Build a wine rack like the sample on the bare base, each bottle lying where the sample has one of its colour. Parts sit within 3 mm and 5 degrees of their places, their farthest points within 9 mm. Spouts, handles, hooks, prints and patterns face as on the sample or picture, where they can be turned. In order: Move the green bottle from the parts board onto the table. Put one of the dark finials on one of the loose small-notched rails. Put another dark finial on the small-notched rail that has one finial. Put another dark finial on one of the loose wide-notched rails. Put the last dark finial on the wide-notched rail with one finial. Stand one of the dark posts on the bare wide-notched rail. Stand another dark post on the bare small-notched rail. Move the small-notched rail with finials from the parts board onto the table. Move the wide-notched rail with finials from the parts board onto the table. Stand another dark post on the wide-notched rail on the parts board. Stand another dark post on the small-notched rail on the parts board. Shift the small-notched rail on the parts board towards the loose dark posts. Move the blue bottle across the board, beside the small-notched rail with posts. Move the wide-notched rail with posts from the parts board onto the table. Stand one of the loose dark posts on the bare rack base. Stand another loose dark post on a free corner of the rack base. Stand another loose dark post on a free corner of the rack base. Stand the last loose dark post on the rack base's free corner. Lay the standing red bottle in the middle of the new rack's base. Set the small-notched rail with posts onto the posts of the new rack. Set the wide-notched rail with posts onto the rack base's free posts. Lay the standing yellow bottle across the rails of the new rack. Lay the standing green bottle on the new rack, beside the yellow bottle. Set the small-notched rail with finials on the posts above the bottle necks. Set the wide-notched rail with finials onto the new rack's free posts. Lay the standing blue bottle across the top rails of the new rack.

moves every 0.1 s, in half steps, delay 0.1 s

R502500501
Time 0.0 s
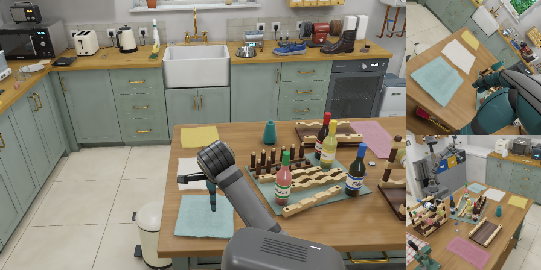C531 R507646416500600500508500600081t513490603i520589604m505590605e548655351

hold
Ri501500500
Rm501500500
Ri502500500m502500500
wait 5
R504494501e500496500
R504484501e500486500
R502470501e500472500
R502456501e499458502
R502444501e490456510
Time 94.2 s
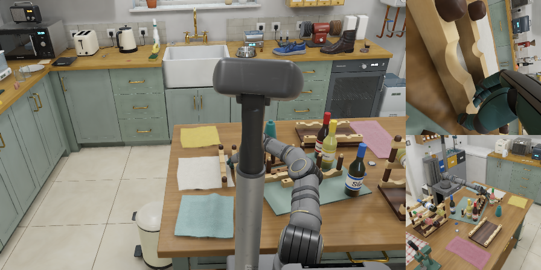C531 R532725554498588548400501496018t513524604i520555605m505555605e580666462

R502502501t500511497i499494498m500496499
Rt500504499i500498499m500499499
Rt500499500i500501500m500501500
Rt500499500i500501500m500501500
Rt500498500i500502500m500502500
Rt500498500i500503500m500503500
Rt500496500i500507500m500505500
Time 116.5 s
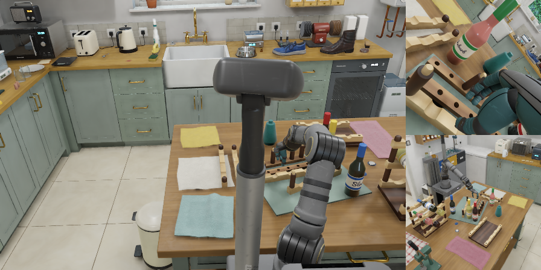C531 R579703532501600501483499598030t513518604i520561605m506561605e583627434

R538552508
R512538504500498500500
hold
hold
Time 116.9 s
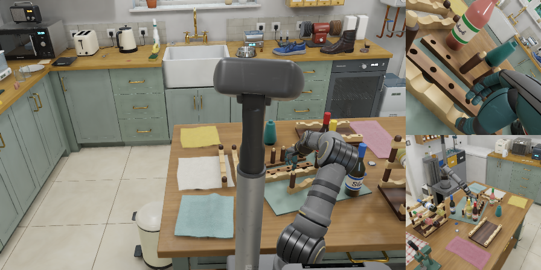C531 R588712535500600500477500597030t513518604i520561605m506561605e592634438

hold
hold
R497518500500498500500
R497538500
R497552500499498502500
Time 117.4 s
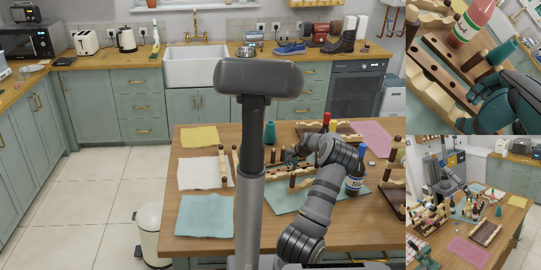C531 R588713535500600501477499597030t513518604i520561605m506561605e592634438

R499550502
R500534500
hold
hold
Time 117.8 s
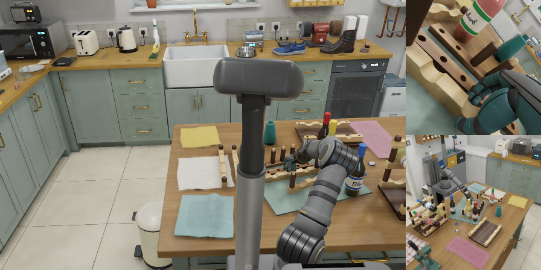C531 R588722535500600500476500597030t513518604i520561605m506561605e594638441

R500500500t500502500i500497500m500497500
Rt500505500i500495500m500495500
Ri500494500m500495500
Rt500504500i500494500m500495500
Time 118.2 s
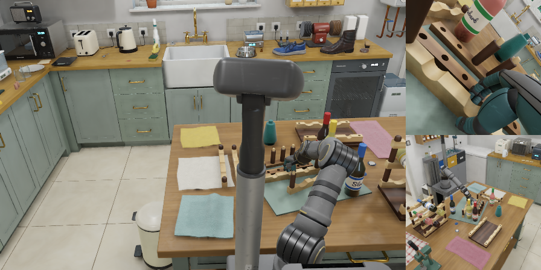C531 R588722535500600500476500597024t513521604i520557606m506557605e594638441

Rt500504500i500494500m500495500
Rt500499500i500499500m500497500
Rt500505499i499497499m500498499
Rt501511497i499495498m499496498
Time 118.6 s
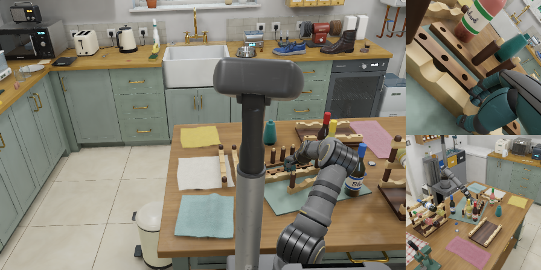C531 R588722535500600500476500597021t513521605i520554606m506554606e594638441

R500496500t501516495i499493497m499495497
R501472506500498500500t501515496i499493498
R503446517t501515496i499492498m500493498
R506430546500494500500m500493498
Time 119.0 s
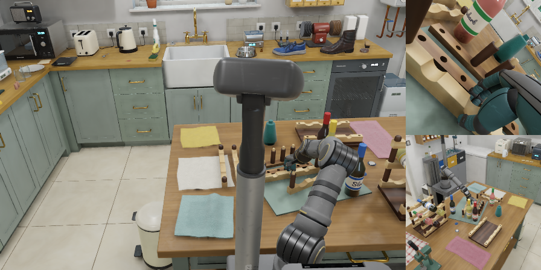C531 R588720535500600500476500597018t513523604i520554605m505554605e594638441

R507432572500492500500
R507468568500492500500
R505506544
R503520520
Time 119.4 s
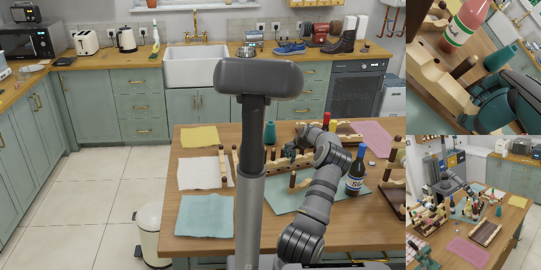C531 R589711546500600500472500596018t513523604i520553606m505554605e592642445

hold
hold
hold
R500516500503502500500
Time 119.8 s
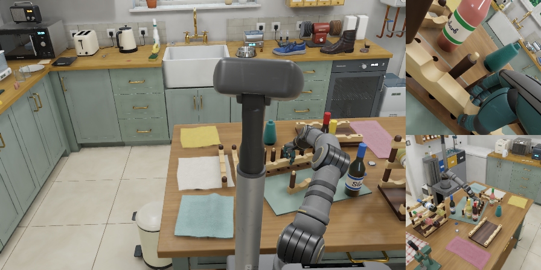C531 R589713547500600500471500596018t513523604i520553606m505554605e592645448

R500528500504504498500
R500530500
R500520500
R500512500
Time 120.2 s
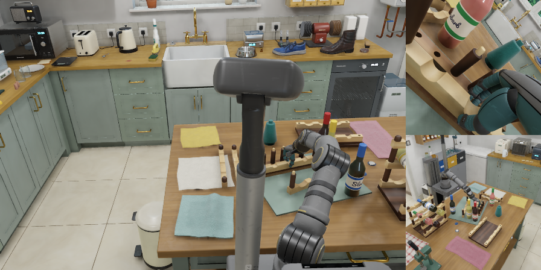C531 R589717547500600502473499596018t513523604i520553606m505554605e592645448

R500508500
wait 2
R500502500t501511497i499494498m500495498
Rt500504499i500498499m500498499
Rt500499500i500501500m500501500
Rt500499500i500501500
Rt500498500i500502500m500502500
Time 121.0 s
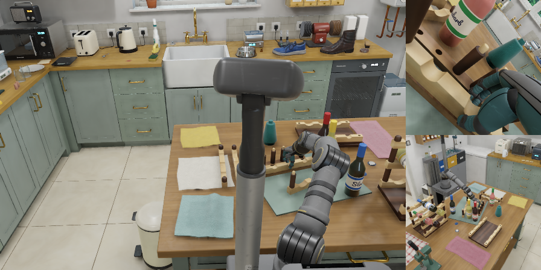C531 R589719547501600502473499596021t513521604i520554606m506555605e592646448

Rt500498500i500503500m500503500
Rt500496500i500506500m500505500
Rt500497500
Rt500499500
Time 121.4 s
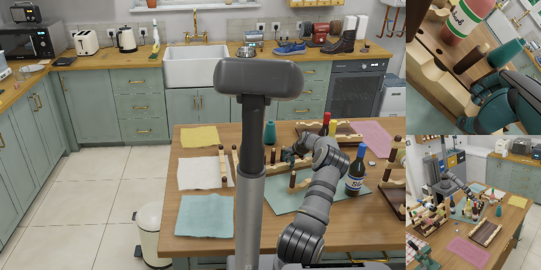C531 R589719547501600502473499596026t512519604i520558606m506558605e592646448

Ri500501500
R501494498
R501474498
R502446497t500498500i500502500m500503500
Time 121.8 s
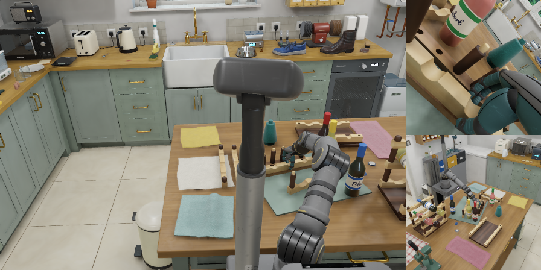C531 R589718547501600502473499596030t512518604i520561606m506560606e592645448

R513422489500504500500t500494500i500506500m500506500
R527410477500510500500
R547410463500516500500
R566416451500522500500
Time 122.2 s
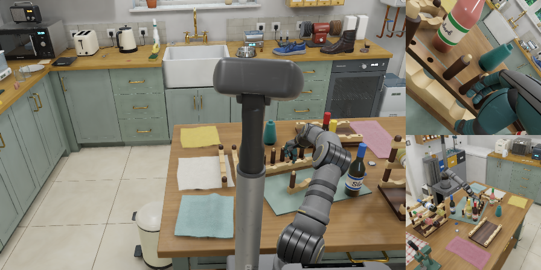C531 R591707546501600502475498597039t512514604i520565606m506565606e591641445

R577420442499524502500
R582424439499526502500
R582424439497526500500
R581424440497526500500
